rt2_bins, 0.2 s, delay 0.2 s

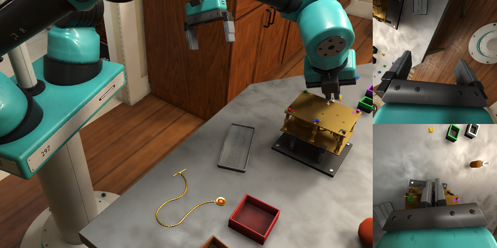R 781 101 122, 25 43 -87, 95 7 31, 6. L 469 172 141, 36 -40 -84, -92 -4 -38, 94. Camera 738 -626 564, -30 71 -64, 92 39 1

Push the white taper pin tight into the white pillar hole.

0 129 131 127 108 128 107 234 128 128 128 128 128 128 0
